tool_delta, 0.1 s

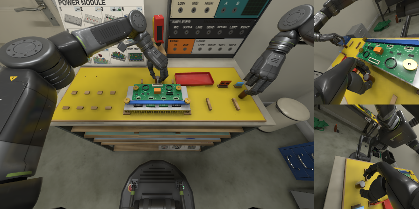R 396 336 296, 0 100 0, -52 0 -85, 37, tips 15 21 125, 24 72 125, 7 73 126, -10 40 66, -22 39 60. L -1 362 384, 0 100 0, -86 0 52, 18, tips 16 -31 124, 24 -64 125, 6 -64 125, -10 -40 63, -21 -39 56. Base. Head 0 45. Camera 411, 0 84 54, 100 0 0

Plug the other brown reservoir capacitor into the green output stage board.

R500500500500500500501t500500500i500500500m500500500r500500500l500500500 L500500487500500500485t501484495i499507498m499509497r500500497l500499498 B500500500
